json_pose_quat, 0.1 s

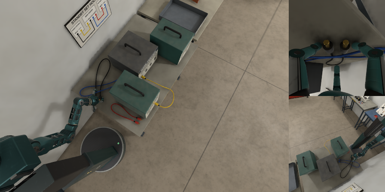R 319 -391 832, 46 -37 -81, 86 42 30, 91, tips 0 -54 153, 47 27 153, -47 27 153. Base. Camera -278 -508 2102, 24 -16 -96, -64 -77 -3
{"arm": {"position": [0.319, -0.391, 0.832], "rotation": [0.310, 0.538, 0.783, -0.023], "gripper": 0.091, "thumb": [0.000, -0.054, 0.153], "index": [0.047, 0.027, 0.153], "middle": [-0.047, 0.027, 0.153]}, "base": [0.000, 0.000, 0.000]}

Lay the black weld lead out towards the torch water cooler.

{"arm": {"gripper": 0.088, "thumb": [0.000, -0.051, 0.153], "index": [0.045, 0.026, 0.153], "middle": [-0.045, 0.026, 0.153]}}
